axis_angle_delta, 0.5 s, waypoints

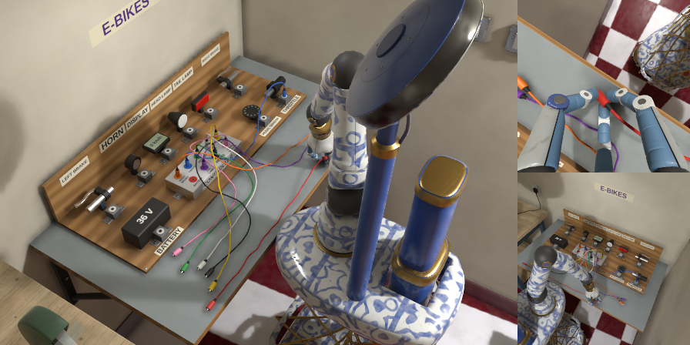R 259 -276 19, 0 -28 -96, 0 96 -28, 13, tips 0 -18 146, 11 6 146, -11 7 146. Base. Camera -315 997 1387, 38 -58 -72, -84 -54 -1

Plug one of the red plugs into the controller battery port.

position: 0.0 0.0 0.7; rotation: 0.65 -0.12 -0.75 0.3; gripper: 0.0; thumb: 0.0 0.9 -0.4; index: -1.0 -0.5 -0.5; middle: 1.2 -0.8 -0.7
base: 0.0 0.0 0.0
